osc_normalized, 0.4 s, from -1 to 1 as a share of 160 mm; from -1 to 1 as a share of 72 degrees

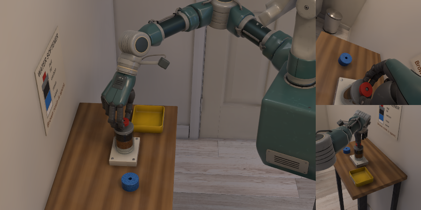R 518 100 126, 0 0 -100, -2 100 0, 27, tips 15 25 124, 24 68 125, 6 67 125, -10 41 66, -22 39 60. Base. Camera -75 1007 985, 38 -71 -60, -88 -47 0

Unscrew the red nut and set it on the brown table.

[0.002, 0.004, 0.004, 0.002, 0.001, 0.177, 0.79, 0.006, 0.049, -0.014, -0.005, -0.015, -0.004, 0.000, -0.016, -0.010, 0.000, 0.000, -0.009, 0.005, 0.000, -0.012, 0.000, 0.000, 0.000]
